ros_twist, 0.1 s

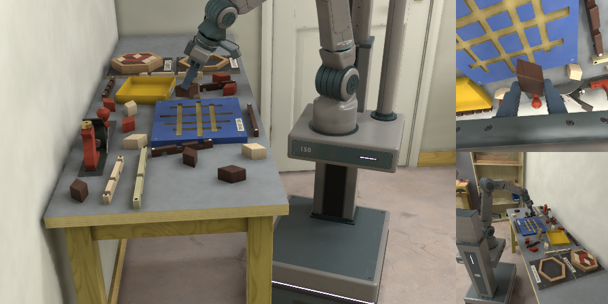R 393 -373 151, 11 -44 -89, 98 21 1, 34. Base. Camera 1702 238 648, -84 -31 -45, -34 94 -2

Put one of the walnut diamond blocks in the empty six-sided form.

twist: {linear: {x: -0.222, y: -0.088, z: 0.015}, angular: {x: 0.00, y: 0.00, z: -0.31}}
gripper: {position: 0.030}
cmd_vel: {linear: {x: 0.000, y: 0.000}, angular: {z: 0.00}}
